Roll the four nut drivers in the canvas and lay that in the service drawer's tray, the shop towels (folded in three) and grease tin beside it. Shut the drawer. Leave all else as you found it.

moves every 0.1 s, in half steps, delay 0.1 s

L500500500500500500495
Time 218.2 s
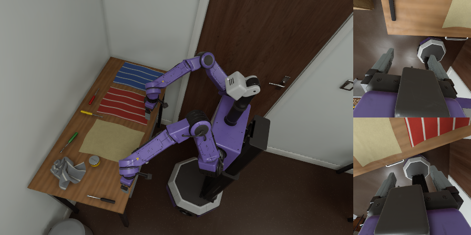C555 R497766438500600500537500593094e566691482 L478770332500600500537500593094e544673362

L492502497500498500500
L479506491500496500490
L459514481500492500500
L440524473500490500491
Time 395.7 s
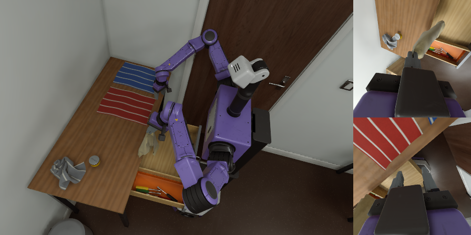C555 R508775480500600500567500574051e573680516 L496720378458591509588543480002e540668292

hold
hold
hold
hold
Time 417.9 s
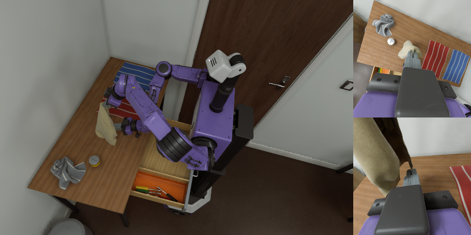C555 R438773412403526502502500600002e511717481 L443708403448585512508491599002e518651327

hold
hold
hold
hold
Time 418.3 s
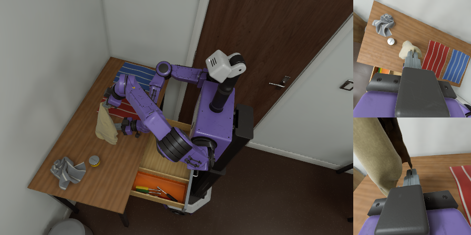C555 R438773412403526502502500600002e511717481 L443708403448585512508491599002e518651327

hold
hold
R503500500
R504498501 L499500502499502502500
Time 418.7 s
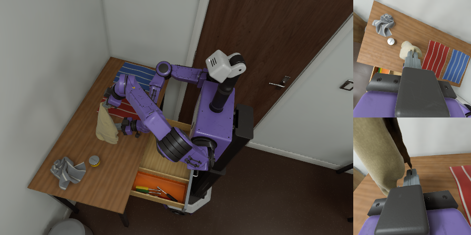C555 R438773412403526502502500600002e511717481 L443708403448585512508491599002e518651327

R509498502500500497500 L498500503496506502500
R512498501499502494500 L495502506496508502500
R519496502501502493500 L494504508493512502500
R523496503502502491500 L493506509492514504500
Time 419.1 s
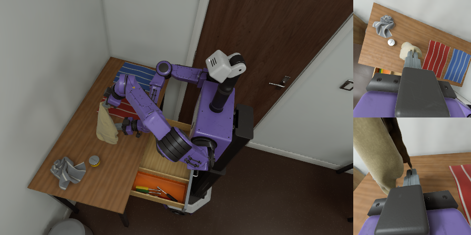C555 R440773412404528502502500600002e512717482 L442708403448585512511493599002e517651327

R528494504500502490500 L491506511489518504500
R530494503500502487500 L489506514488520506500
R536490506498502486500 L489508517487522507500
R539488505500502484500 L487512520484526508500
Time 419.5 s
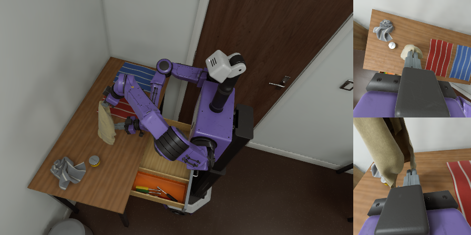C555 R444772413406533503503500600002e512714483 L441709405447584512521499598002e515652329

R542488508498504483500 L484512520483528509500
R543486506499504482500e506484518 L484514520481530508500
R544486509499504482500 L483514522481530508500e475516513
R544484509500504480500 L484516523481530508500e475518513
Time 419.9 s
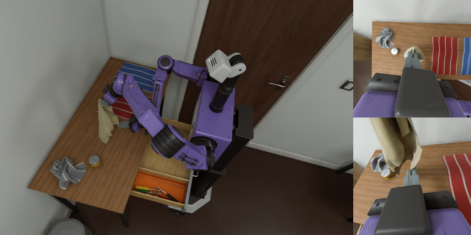C555 R452770414410543504505500600002e513710486 L438711409445583512537511592002e512654332

R541484509499504482500 L483516525481530508500
R538482510498504480500 L483516525481530508500
R537482511498504480500 L483518525481530508500
R536480513499504482500 L485518526480530510500
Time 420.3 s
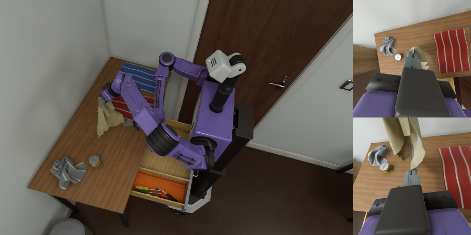C555 R460767415416554506507500600002e514707490 L435714413444582513553524581002e508657335

R536478513500504480500 L483518528480530510500
R536478513499504479500 L485520529481530508500
R536476513498504480500 L483520528481530508500
R535476514498504480500 L485522529481530508500
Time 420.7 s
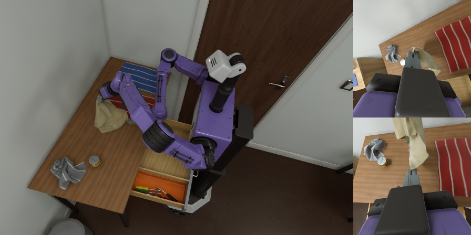C555 R466763418423564507509500600002e516703493 L432718418442580513565537566002e504660339

R535474514498506480500 L483522528480528510500e478522521
R535472514498506480500 L485524529480528510500
R535472514498506480500 L485526529480528510500
R532470515498504480500 L484526530478530508500
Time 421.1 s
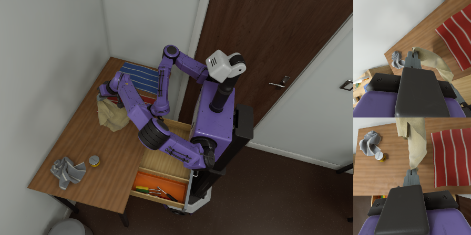C555 R473758420432573508512501599002e519700497 L429722423440579514574547548002e501664343

R530468516498504480500e516490522 L485526532478530508500
R530466516498504480500e514494518 L485526532478528508500
R529466518498506480500 L484528533480528510500
R529466518498506480500 L484530533479528511500
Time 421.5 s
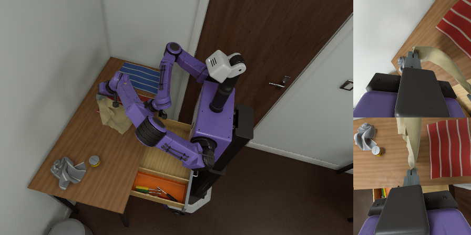C555 R479753423441581508515501599002e522698501 L426727429439578514578556527002e498668348

R528466517498506480500 L485530532480526510500
R526466515498506480500 L487528530480524510500
R523468516496506482500 L488526529481522508500
R519470515497504485500 L489524527484522508500
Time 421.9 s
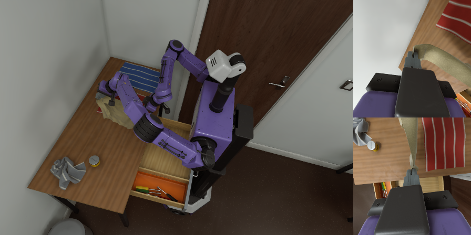C555 R484746426452587509518500598002e524695504 L423732435437576514577563506002e495672354

R516474512497504488500 L490520523487518507500
R514478511499502489500 L492518519488516506500
R511482509500502490500 L493514515491512505500
R508486506501502493500 L496510512493510502500e494516508
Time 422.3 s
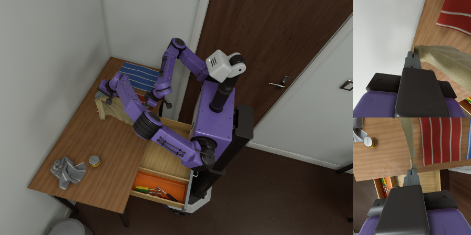C555 R487742429460591508521501598002e526694506 L421736439435575514574566490002e494676359

R505490504499502494500 L497508508496506502500e493514505
R503494502 L496504505496504502500
R502496501 L499502502499502502500
R502498501
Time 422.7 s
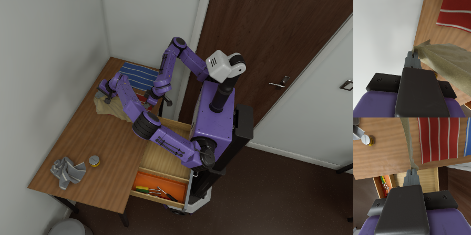C555 R488740429464593508521500598002e527693507 L420738441435574515573567484002e493678360

hold
hold
L500500500
hold
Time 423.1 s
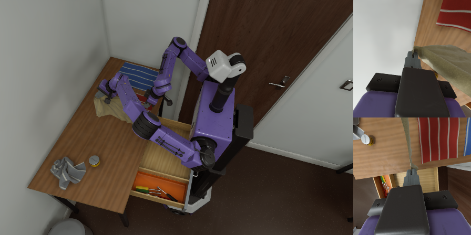C555 R488739430464593508521500598002e527693507 L420738441435574515573567484002e493678360

hold
hold
hold
hold
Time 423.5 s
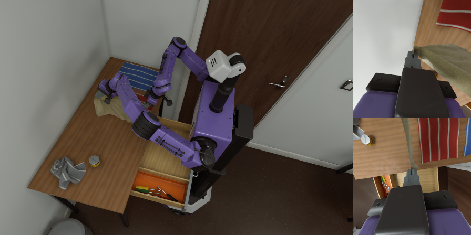C555 R488739430464593508521500598002e527693507 L420738441435574515573567484002e493678360

hold
hold
hold
hold
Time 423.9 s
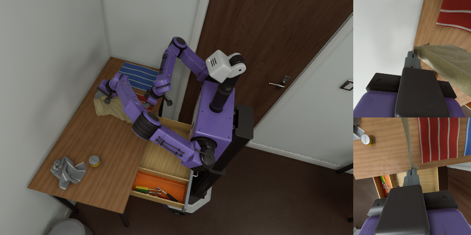C555 R488739430464593508521500598002e527693507 L420738441435574515573567484002e493678360

hold
hold
hold
hold
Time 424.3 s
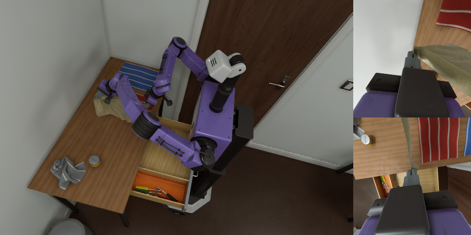C555 R488739430464593508521500598002e527693507 L420738441435574515573567484002e493678360

hold
hold
hold
hold
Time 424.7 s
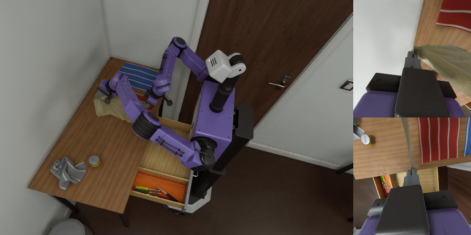C555 R488739430464593508521500598002e527693507 L420738441435574515573567484002e493678360

hold
hold
hold
hold
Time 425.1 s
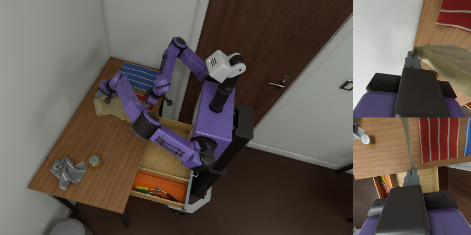C555 R488739430464593508521500598002e527693507 L420738441435574515573567484002e493678360

hold
hold
hold
hold
R500500503 L500504503
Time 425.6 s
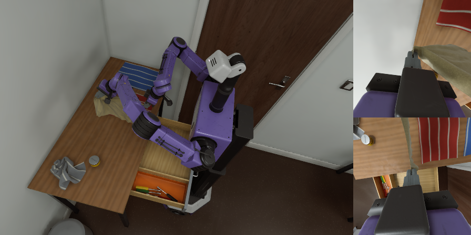C555 R488739430464593508521500598002e527693507 L420738441435574515573567484002e493678360

R501502506 L499508507497502500500
R503506510 L500518513496504499500
R505508514500502500500 L502526520496506499500
R504512518 L503538525494508501500
